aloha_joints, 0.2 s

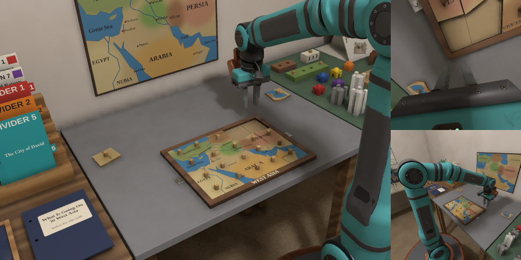R joints -17 -3 119 1 65 1, 566 156 57, 0 1 -100, -27 96 1, 28. Camera -534 419 702, 83 -6 -55, -11 -99 -6
[-0.296, -0.057, 2.069, 0.009, 1.127, 0.016, 0.26]

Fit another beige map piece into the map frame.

[-0.170, 0.011, 1.997, -0.001, 1.132, 0.025, 0.26]
